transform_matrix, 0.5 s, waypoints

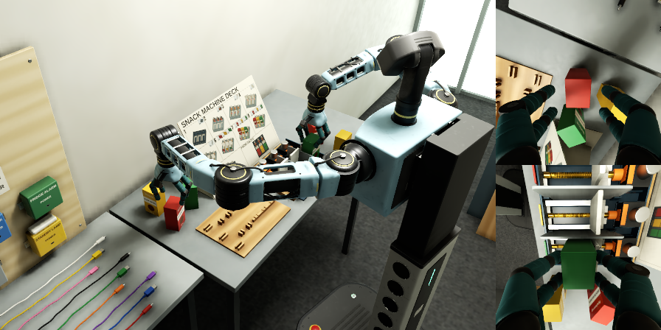R 430 -89 925, 0 0 -100, 98 21 0, 39, tips 18 -27 131, 19 28 131, -19 28 131, -19 -27 131. L 512 476 933, 0 0 -100, 85 53 0, 64, tips 19 40 131, 19 -40 131, -19 -40 131, -19 40 131. Base. Camera -464 1039 1948, 58 -52 -63, -67 -75 1
right matrix: -0.205 0.979 -0.001 0.430 0.979 0.205 -0.001 -0.089 -0.001 -0.001 -1.000 0.925; gripper: 0.039; thumb: 0.018 -0.027 0.131; index: 0.019 0.028 0.131; middle: -0.019 0.028 0.131; ring: -0.019 -0.027 0.131
left matrix: -0.532 0.846 0.002 0.512 0.846 0.532 0.000 0.476 -0.001 0.001 -1.000 0.933; gripper: 0.064; thumb: 0.019 0.040 0.131; index: 0.019 -0.040 0.131; middle: -0.019 -0.040 0.131; ring: -0.019 0.040 0.131
base: 0.000 0.000 0.000

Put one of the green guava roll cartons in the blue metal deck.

right matrix: -0.206 0.979 0.001 0.430 0.979 0.206 -0.001 -0.089 -0.001 0.000 -1.000 0.921; gripper: 0.042; thumb: 0.018 -0.030 0.131; index: 0.019 0.031 0.131; middle: -0.019 0.030 0.131; ring: -0.019 -0.030 0.131
left matrix: -0.532 0.847 0.002 0.512 0.847 0.532 0.000 0.476 -0.001 0.001 -1.000 0.933; middle: -0.019 -0.041 0.131
